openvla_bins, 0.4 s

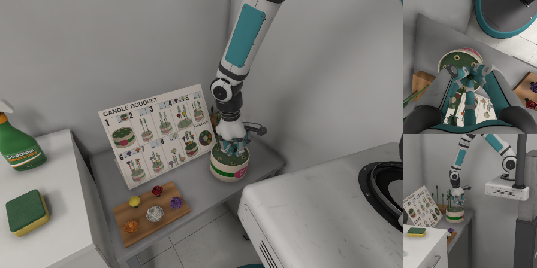R 120 56 697, 20 74 64, -98 17 11, 8, tips 0 -10 146, 12 -4 146, 8 11 146, -6 9 146, -9 -2 146. Camera 628, 2 -78 -62

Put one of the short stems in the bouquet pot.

128 135 133 128 128 128 0 128 128 128 128 128 128 128 128 128 128 128 128 128 128 128
